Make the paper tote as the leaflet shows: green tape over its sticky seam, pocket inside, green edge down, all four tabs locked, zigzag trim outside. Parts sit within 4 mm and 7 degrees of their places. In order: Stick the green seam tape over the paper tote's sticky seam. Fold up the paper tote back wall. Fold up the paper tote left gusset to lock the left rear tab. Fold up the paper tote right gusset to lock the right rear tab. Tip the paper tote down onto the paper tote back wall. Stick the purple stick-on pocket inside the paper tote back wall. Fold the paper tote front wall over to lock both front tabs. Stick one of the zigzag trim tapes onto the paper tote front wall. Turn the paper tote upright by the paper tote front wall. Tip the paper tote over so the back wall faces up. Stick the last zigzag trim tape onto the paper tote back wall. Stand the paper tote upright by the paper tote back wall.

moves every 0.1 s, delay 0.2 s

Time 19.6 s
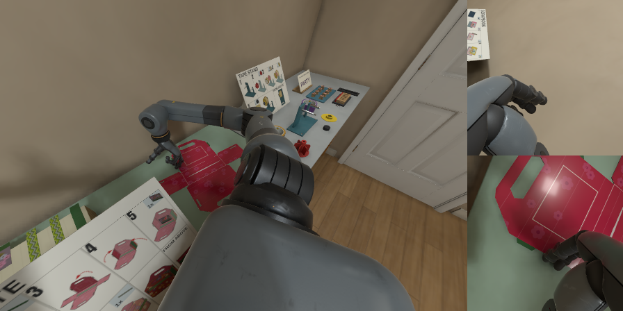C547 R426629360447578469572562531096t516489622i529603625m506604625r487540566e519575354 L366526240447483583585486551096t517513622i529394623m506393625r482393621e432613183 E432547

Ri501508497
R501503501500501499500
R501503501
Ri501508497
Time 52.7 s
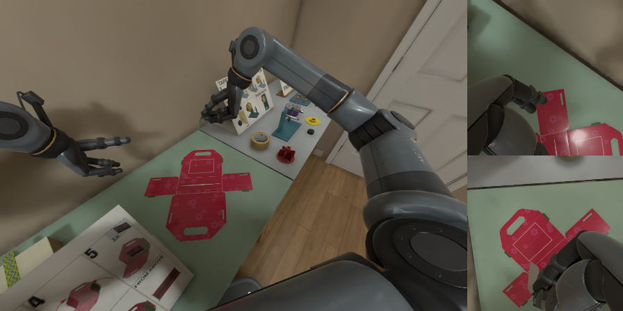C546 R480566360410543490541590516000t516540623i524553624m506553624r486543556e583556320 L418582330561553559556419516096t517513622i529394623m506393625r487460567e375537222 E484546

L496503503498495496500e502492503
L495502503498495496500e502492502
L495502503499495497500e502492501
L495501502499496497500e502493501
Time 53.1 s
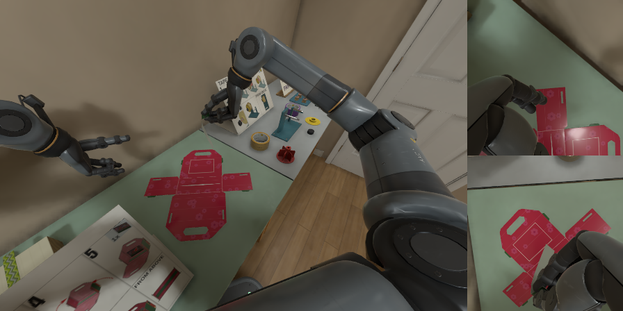C546 R480566360410543490541590516000t516540623i524553624m506553624r486543556e583556320 L416584332560551562549416523096t517513622i529394623m506393625r487460567e376533224 E484546

L495501502499496498500e502494501
L495501502499496498500e502494501
L496500501499496498500e501496500
L496500501499497498500e501496500
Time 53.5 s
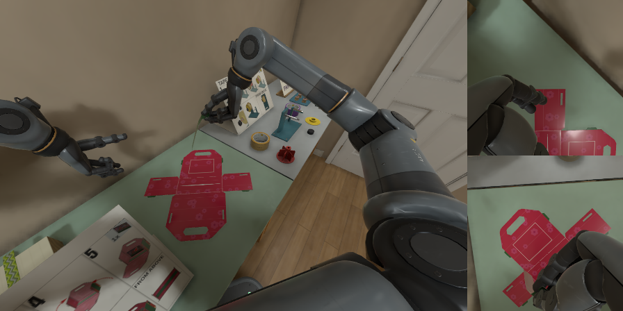C546 R480566360410543490541590516000t516540623i524553624m506553624r486543556e583556320 L414584333558550565544414527096t517513622i529394623m506393625r487460567e376529224 E484546

L496501500500498499500e501497500
L497500501500498499500e501497500
L498500500
hold
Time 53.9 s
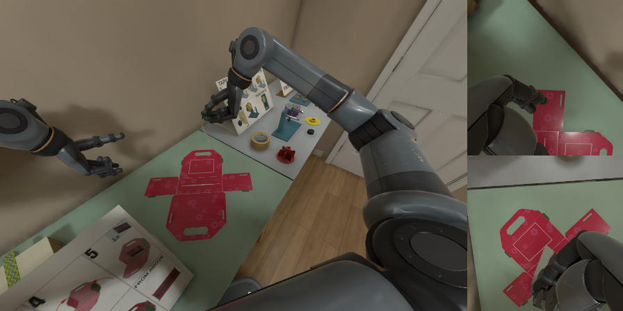C546 R480566360410543490541590516000t516540623i524553624m506553624r486543556e583556320 L412585334556549567540413530096t517513622i529394623m506393625r487460567e377528224 E484546

hold
hold
R498502498 L507517501496500502500t500495501i500504501m500505500
R495505496 L513535503493500503500t500490502i499510501m500511500
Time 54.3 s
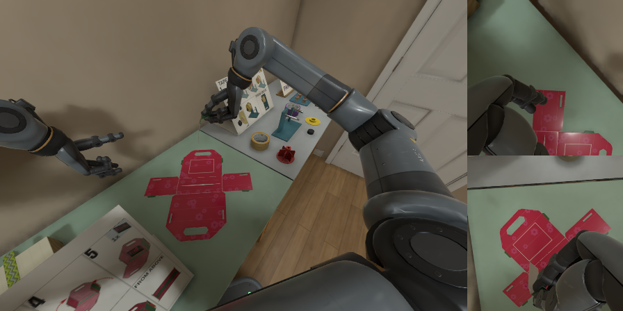C546 R480566360410543490541590516000t516540623i524553624m506553624r486543556e583556320 L412584334556549567539413530096t517513622i529394623m506393625r487460567e377527224 E484546

R492509496499501500500 L516541504492500504500t500486502i499511501m500512500
R489512494498502499500 L516542504491500504500t500488501i499512500m500512500
R486514491499502499500 L516540503491500504500t500493500i499511500m500512500
R483515489499502499500 L516540502492500504500i499511500m500512500e506506533
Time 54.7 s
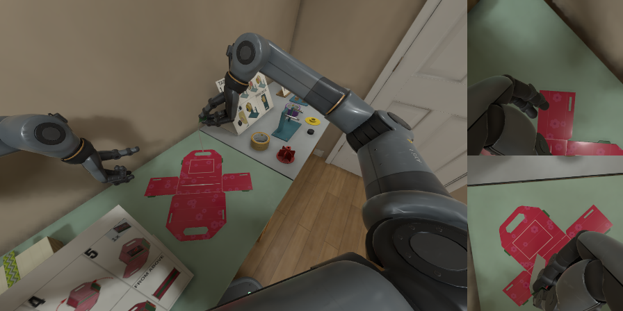C546 R477568358410543490542590515000t516540623i524553624m506553624r486543556e582557320 L417599335553558562543419539081t517502624i528405625m506404625r487460567e377529232 E484546

R481519487498502499500 L516540502492500504500t500497498i499511500m500512500e509506535
R479522486498503499500 L515537504492500504500t500491499i499511500m500512500
R475526485498504499500 L509523502495499503500t500489500i499512500m500512500
R473527483498503499500 Lt500488500i499512500m500512500
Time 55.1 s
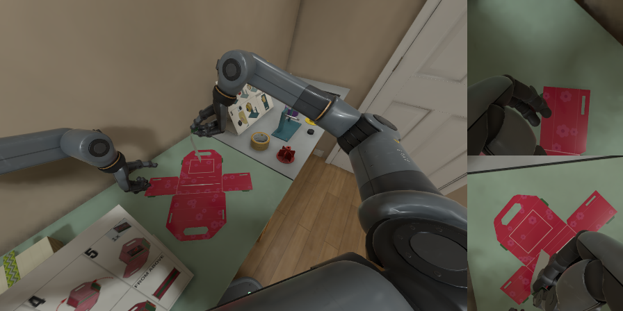C546 R469576353411545492544589511000t516540623i524553624m506553624r486543556e578559322 L425617336550568553548427549059t517495624i527420625m506420625r487460567e380532248 E484546

R474525482498503499500 L499499499500500500500t500489500i499513500m500512500
R477522483498503499500 L500499499t500490500i499506500m500505500
R480520487498503499500 Lt500490500i499506500m500506500
R483518490498502499500 Lt500490500
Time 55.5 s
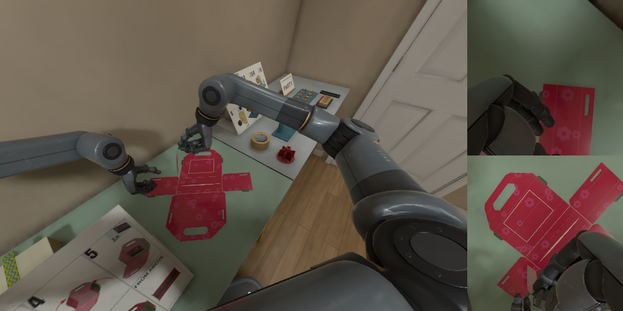C546 R458588346411546495546589506000t516540623i524553624m506553624r486543556e571563324 L426621336548571551549429551030t517481624i525435625m506435625r487460567e381533253 E484546

R486515491499502500500 Lt500498499i500504499m500503499r500500499
R488512492499502500500 Lt501488497i499508498m500507497r500500498
R491509494 Lt500497500i500500499m500501500r500500499
R494506496 Li500498501m500499501
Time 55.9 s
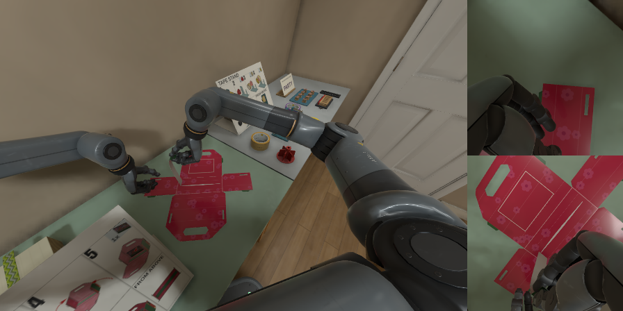C546 R451595342411546498546589502000t516540623i524553624m506553624r486543556e565567324 L426621336549571551549429552016t517472623i525440624m506439624r487460567e381534253 E484546

Lt499503501i500497501m500498501r500500501
Rt502508497i500496499m500498499 Lt501491497i500504499m500504498r500500499
Lt500499500i500499500m500499500r500500501
hold
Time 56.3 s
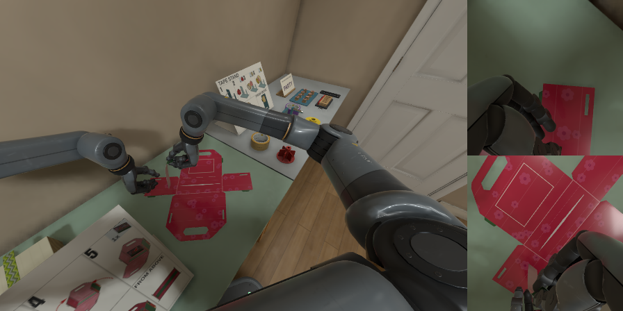C546 R448598340412547498547588501000t517540623i524553624m506553624r486543556e563568325 L426621336549571551549429551012t517469623i525440625m506440624r487460566e381534253 E484546

Lr500500501
Li500499500
R499500500
R499500499
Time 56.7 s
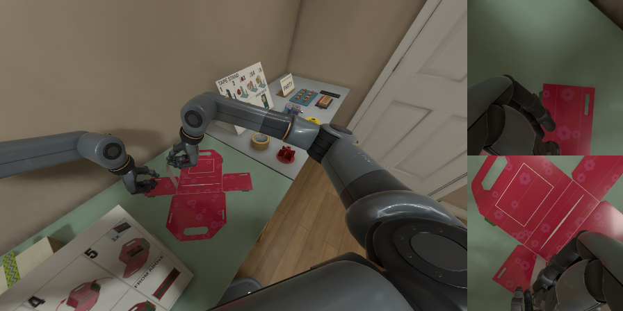C546 R448597340412547498547588502000t517540623i524553625m506553624r486543556e563568325 L426621336549571551549429551012t517467623i525439625m506439624r487460567e381534253 E484546

hold
hold
hold
R499503503
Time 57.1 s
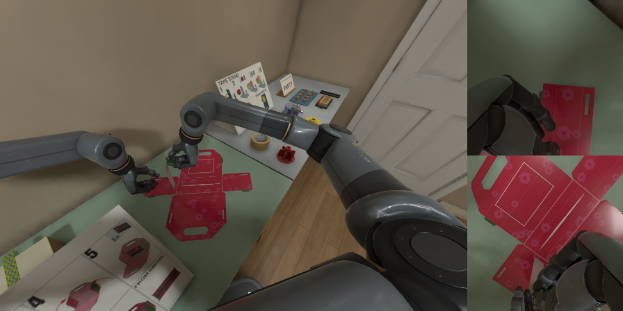C546 R448597340412547498547588501000t517540623i524553625m506553624r486543556e562568325 L426621336549571551549429551012t517468623i525439624m506439624r487460567e381534253 E484546

R499506506500499499500
R499507507500498499500
R499507507500498500500
R499507504
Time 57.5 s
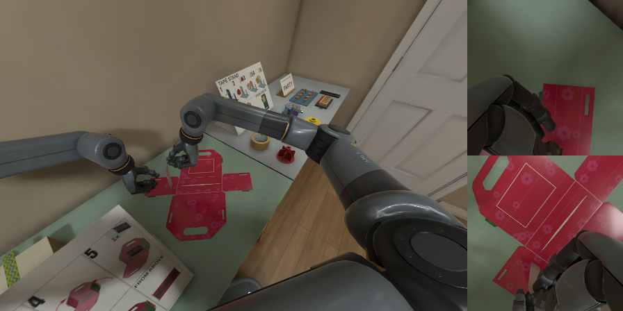C546 R448599342412547497547588502000t517540623i524553625m506553624r486543556e562568325 L426621336549571551549429551012t517468623i525439624m506439624r487460567e381534253 E484546

R501508501
R505506500
R508503500500500499500
R511500501500500497500
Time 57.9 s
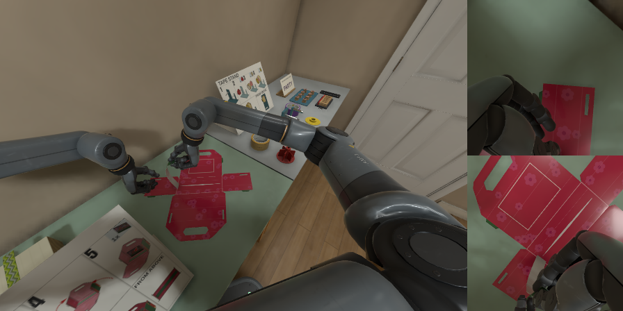C546 R448603343412547495547588503000t517540623i524553625m506553624r486543556e561569325 L426621336549571551549429551012t517468623i525439624m506439624r487460567e381534253 E484546

R513499500500500494500
R514498500500500490500
R514499501501500486500
R514500501501500484500
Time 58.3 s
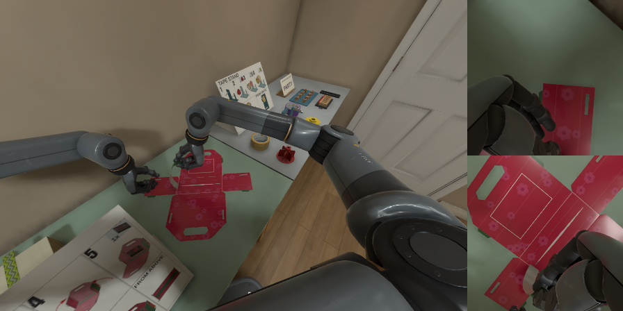C546 R453603343415553495553585503000t517540623i524553625m506553624r486543556e564568324 L426621336549571551549429551012t517468623i525439624m506439624r487460567e381534253 E484546

R513502501501500485500
R511503501500500491500t501507498
R510504500500500499500
R508506500500500509500
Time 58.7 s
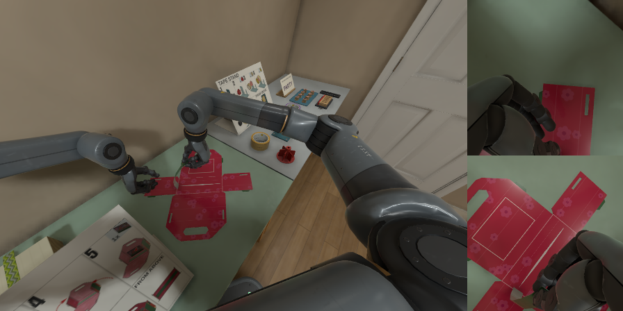C546 R460604344428570496570572504000t517540623i524553625m506553624r486543556e560562326 L426621336549571551549429551012t517468623i525439624m506439624r487460567e381534253 E484546

R506507500499500516500
R504508500499500518500
R502507500499500517500
R501504499499500510500
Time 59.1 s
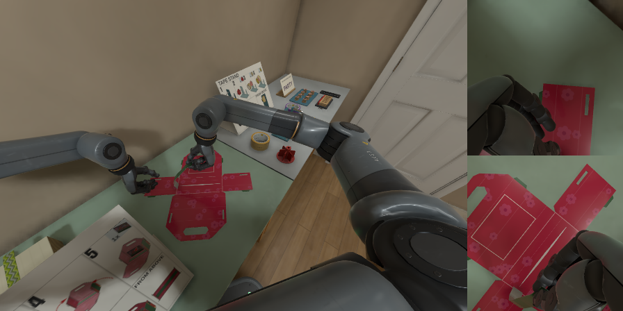C546 R462606344419558496558581503000t517540623i524553625m506553624r486543556e568566324 L426621336549571551549429551012t517468623i525439624m506439624r487460567e381534253 E484546

R500501499
R499500500500500501500
hold
hold
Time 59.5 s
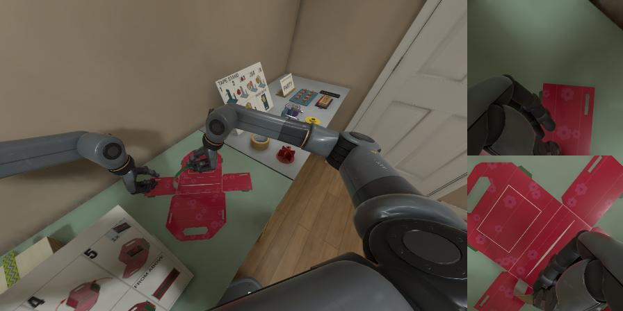C546 R462607344412548495547588502000t517540623i524553625m506553624r486543556e575571321 L426621336549571551549429551012t517468623i525439624m506439624r487460567e381534253 E484546

R488495500
R476490500500499500500
R477490499
R484493499
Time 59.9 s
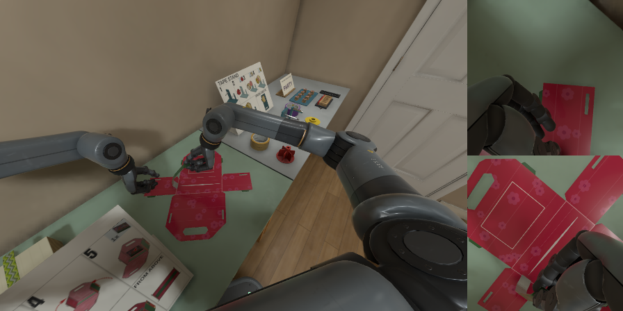C546 R458606344412547495547588502000t517540623i524553625m506553624r486543556e573571321 L426621336548571551549429551012t517468623i525439624m506439624r487460567e381534253 E484546

R488493499
R489493499
R490494499
R491495499
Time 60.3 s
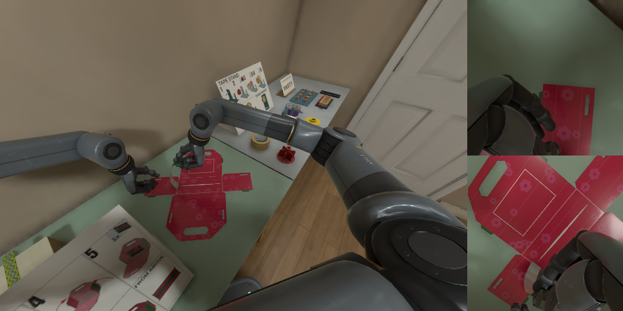C546 R451602344412547494547588503000t517540623i524553625m506553624r486543556e566569324 L426621336549571551549429551012t517468623i525439624m506439624r487460567e381534253 E484546

R494495500
R498496500
R501496500
R501495500
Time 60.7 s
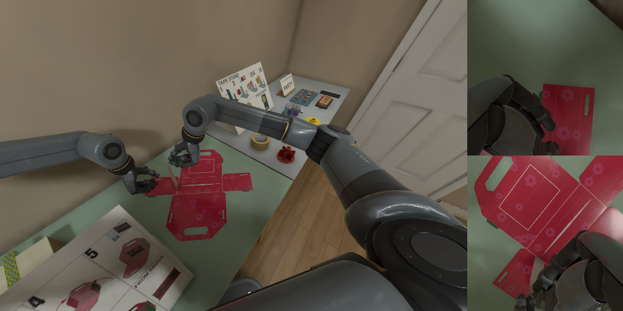C546 R448600344412547494547588503000t517540623i524553625m506553624r486543556e562568325 L426621336549571551549429551012t517468623i525439624m506439624r487460567e382534253 E484546

R500495500
R500496500
R500496500
R500496500
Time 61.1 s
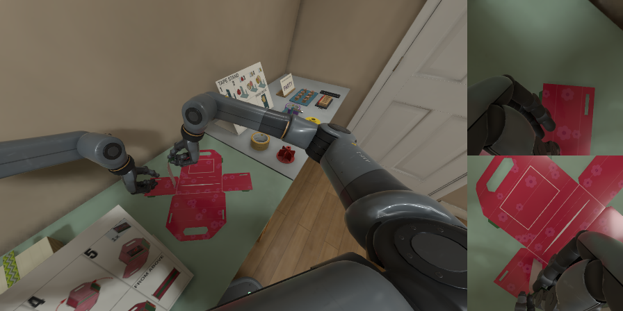C546 R448599344412547494547588503000t517540623i524553625m506553624r486543556e562567325 L426621336549571551549429551012t517468623i525439624m506439624r487460567e381534253 E484546

R500496500
R500496500
hold
hold
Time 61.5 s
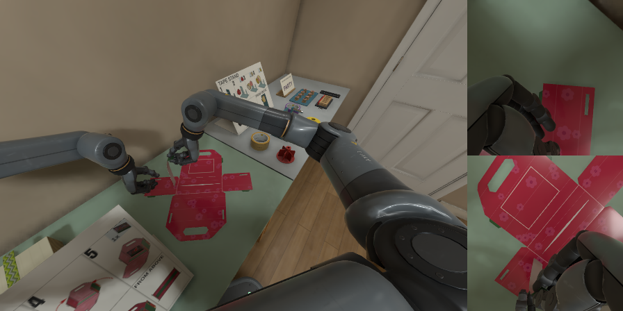C546 R448597344412547494547588503000t517540623i524553625m506553624r486543556e562567325 L426621336549571551549429551012t517468623i525439624m506439624r487460567e381534253 E484546

hold
R500505499501500500500
R500510499
R500511499
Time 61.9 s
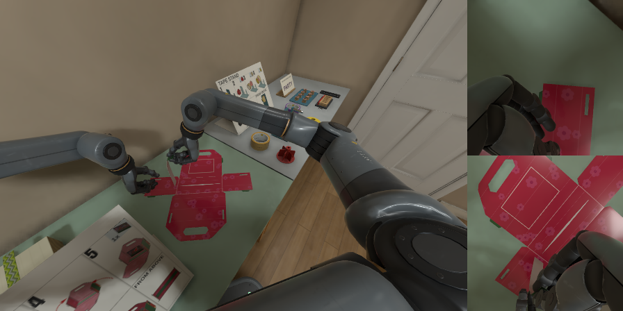C546 R448597344412547495547588503000t517540623i524553625m506553624r486543556e562566325 L426621336549571551549429551012t517468623i525439624m506439624r487460567e381534253 E484546

R501509500
R504506500500501500500
R508503500
R512501501500500497500
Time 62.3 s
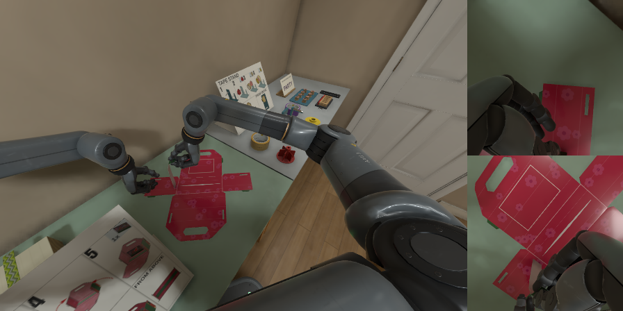C546 R449601343412547495547588503000t517540623i524553625m506553624r486543556e562568325 L426621336549571551549429551012t517468623i525439624m506439624r487460567e381534253 E484546

R514499501500500494500
R514498501501500489500
R514499500501500485500
R513500501501500484500
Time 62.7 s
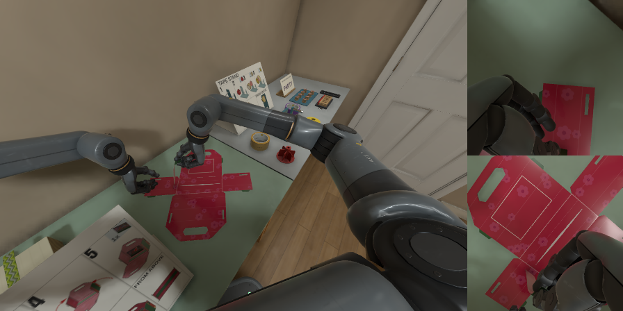C546 R454602344415553496553585503000t517540623i524553625m506553624r486543556e565567325 L426621336549571551549429551012t517468623i525439624m506439624r487460567e381534253 E484546

R512502501501500485500
R512503501
R511504500500500500500
R508506500499500509500t500507498i500495498m500499500
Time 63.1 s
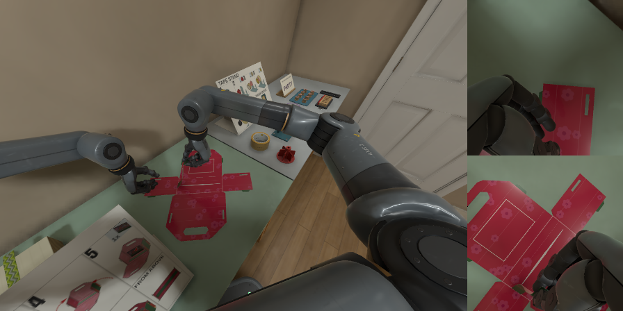C546 R460603344428570497570572504000t517540623i524553625m506553624r486543556e561561326 L426621336549571551549429551012t517468623i525439624m506439624r487460567e382534253 E484546

R505507500499500515500
R503508499499499518500
R502507499499500517500
R501504500499500511500
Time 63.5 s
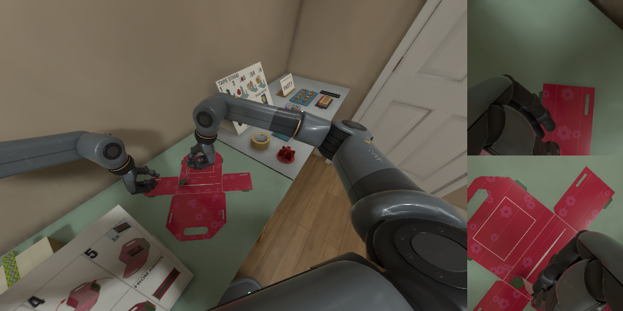C546 R463605344419558496558581504000t516540623i524552624m506554625r486543556e569564324 L426621336549571551549429551012t517468623i525439624m506439624r487460567e381534253 E484546

hold
R500500500
hold
hold
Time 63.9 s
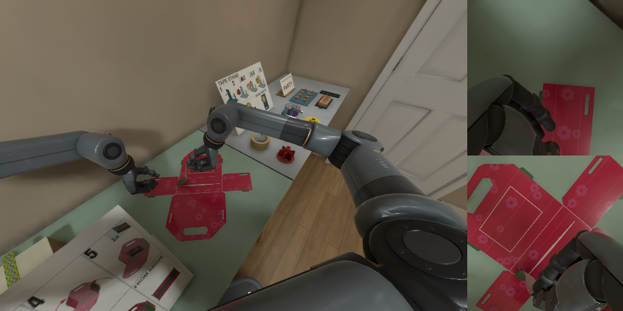C546 R463606344412547495547588503000t516540623i524552624m506554625r486543556e576570321 L426621336549571551549429551012t517468623i525439624m506439624r487460567e381534253 E484546

R502500500498500500500
R503500501495500500500
R503500501494499499500
R503500501495499499500
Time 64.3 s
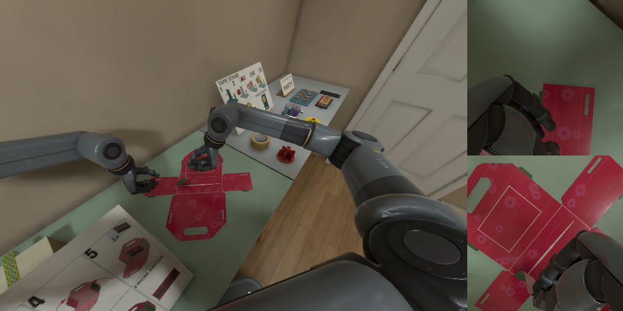C546 R463606344412547494547588501000t516540623i524552624m506554625r486543556e576570321 L426621336549571551549429551012t517468623i525439624m506439624r487460567e381534253 E484546

R502500500497500500500
hold
hold
R500499500
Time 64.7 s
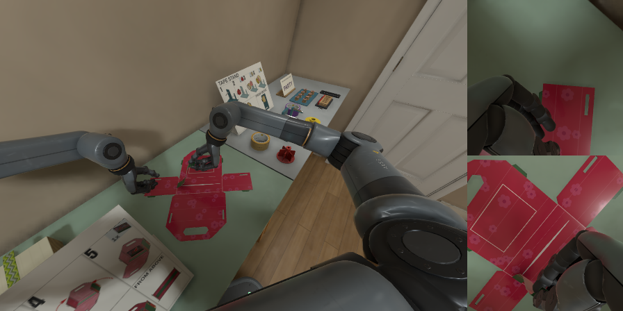C546 R464606344412547491547588496000t516540623i524552624m506554625r486543556e576570320 L426621336549571551549429551012t517468623i525439624m506439624r487460567e381534253 E484546

Ri500497499m500497499
R501500500499500500500
R503500500499499500500
R504500501499499500500
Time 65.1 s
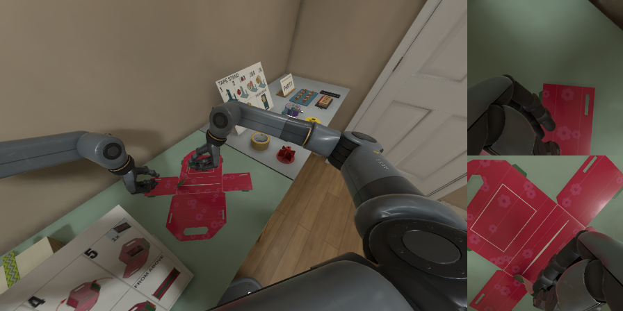C546 R464606345412547491547588496000t516540623i524552624m506553625r486543556e576570320 L426621336549571551549429551012t517468623i525439624m506439624r487460567e381534253 E484546

R503500501
hold
R501500500
hold
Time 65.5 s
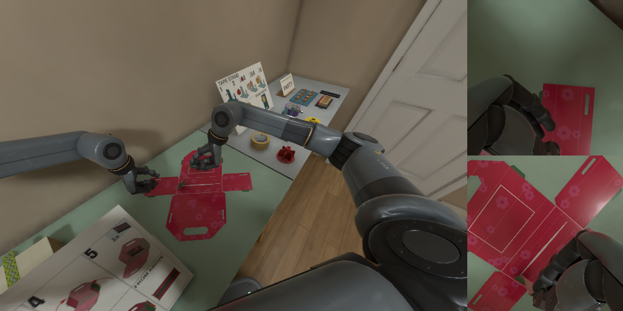C546 R466606345412547489547588495000t516540623i524552625m506553625r486543556e577571320 L426621336549571551549429551012t517468623i525439624m506439624r487460567e381534253 E484546

hold
hold
R500500499502499500500
R500500499503499500500
